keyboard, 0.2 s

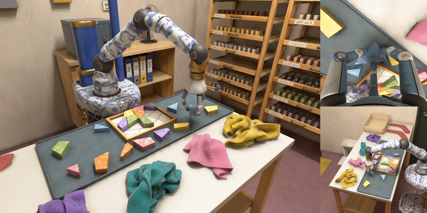R 152 454 810, 0 100 0, -74 0 -68, 37, tips 0 -27 146, 23 13 145, -23 13 146. Base. Camera 531, 0 48 88, 100 1 0

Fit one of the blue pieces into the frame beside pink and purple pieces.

> a21 r6 w7 q15 x15
